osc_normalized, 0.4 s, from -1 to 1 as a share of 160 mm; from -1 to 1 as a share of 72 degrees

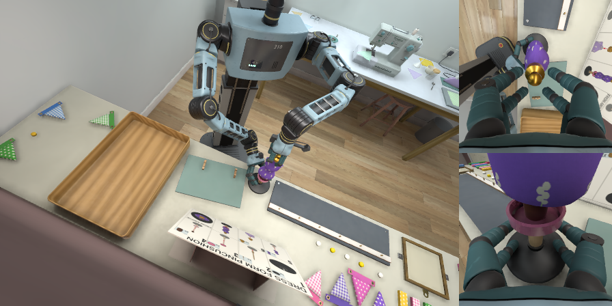R 513 12 41, 92 21 -34, 22 -98 0, 59, tips 19 -38 131, 19 38 131, -19 38 131, -19 -37 131. L 507 -4 266, 0 0 -100, 91 -42 0, 36, tips 18 26 131, 19 -26 131, -19 -20 130, -19 20 130. Base. Camera 865 -350 937, -49 21 -85, 14 98 16

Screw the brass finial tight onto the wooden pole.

[0.000, 0.000, 0.000, 0.000, 0.000, 0.000, -0.06, 0.000, 0.000, 0.000, 0.000, 0.000, 0.000, 0.000, 0.000, 0.000, 0.000, 0.000, 0.000, 0.001, 0.001, 0.000, 0.001, -0.002, 0.002, 0.47, 0.000, -0.034, 0.000, 0.000, 0.031, 0.000, 0.000, 0.010, 0.000, 0.000, -0.013, 0.004, 0.000, 0.000, 0.000]
